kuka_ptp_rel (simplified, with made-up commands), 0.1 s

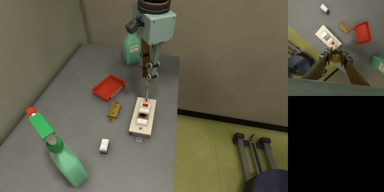R joints 11 55 77 0 49 132, 950 -181 212, 0 0 -100, 60 -80 0, 31. Torso joints 205. Base. Camera 903 312 631, 8 -67 -74, -98 -17 5

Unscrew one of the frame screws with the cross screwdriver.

PTP_REL {A1 -0.04, A2 -0.04, A3 0.13, A4 -0.02, A5 -0.13, A6 -8.91}
GRIP(0.2)
